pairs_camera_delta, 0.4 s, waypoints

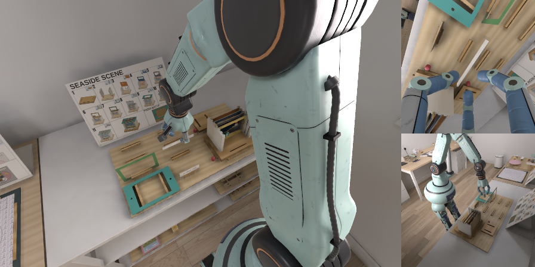R -79 0 710, -8 46 88, -50 -79 36, 34, tips 0 -25 147, 22 12 147, -22 13 147. Base. Head -30 52. Camera 756, 0 -61 -79

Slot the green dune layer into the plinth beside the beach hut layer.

position x=-144 y=+61 z=-31 rotation rx=-0.5 ry=-0.1 rz=+0.7 grip=-1 thumb thumb_x=+0 thumb_y=+0 thumb_z=-1 index index_x=+0 index_y=+0 index_z=+0 middle middle_x=-1 middle_y=+0 middle_z=+0 | base forward=+0 left=+0 turn_left=+0.0 | head pan=+0.1 tilt=+0.0
